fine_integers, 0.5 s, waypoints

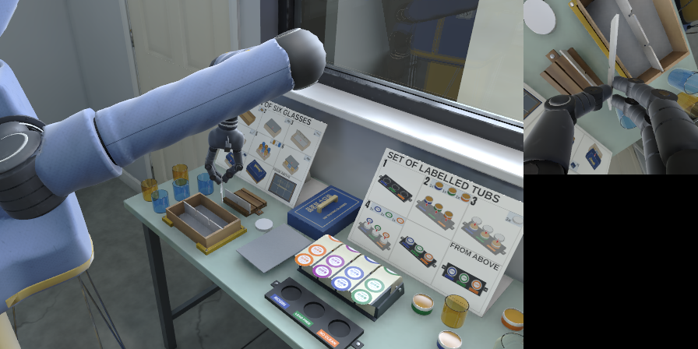R 633 56 125, -14 4 -99, -85 50 14, 0, tips 0 -10 176, 15 10 177, -15 10 178. Base. Camera 37 -1097 931, 46 71 -53, 84 -55 -1
63333,5614,12459,15075,-26345,-1587,0,0,-960,17604,1517,994,17740,-1517,977,17776,0,0,0

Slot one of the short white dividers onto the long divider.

58214,4698,12602,6878,-29629,-1667,0,0,1215,16443,1517,-651,16954,-1517,-752,16966,9,-11,1
